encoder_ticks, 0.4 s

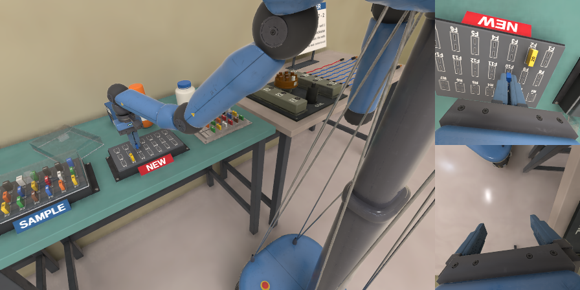R joints 69 3 110 0 -114 7, 209 -556 47, 0 0 -100, 97 24 1, 94. L joints 24 39 61 0 -100 -24, 606 449 77, 1 0 -100, 1 100 0, 8. Torso joints 831. Base. Camera -234 568 614, 68 -42 -60, -56 -82 -6
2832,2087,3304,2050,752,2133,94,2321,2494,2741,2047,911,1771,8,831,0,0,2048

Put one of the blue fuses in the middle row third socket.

2826,2086,3308,2048,749,2138,94,2321,2498,2705,2048,940,1771,0,830,0,0,2048
